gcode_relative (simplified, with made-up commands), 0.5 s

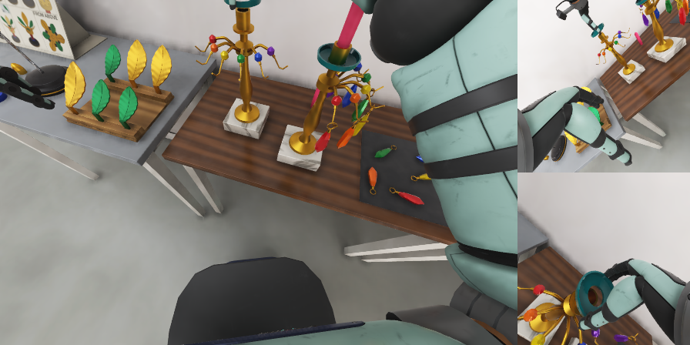R 667 -23 343, 1 -1 -100, 89 -46 1, 73, tips 13 -4 105, 17 82 105, 3 82 105. L 362 262 318, 0 -1 -100, -94 34 -1, 81, tips 13 10 103, 18 -89 104, 3 -90 105. Base. Head -6 47. Camera 201 -6 475, 47 -7 -88, -10 -99 3

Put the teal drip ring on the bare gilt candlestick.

T1 G91 G1 X0.8 Y2.2 Z-11.2 A0.0 B0.1 C-0.5 S57.9
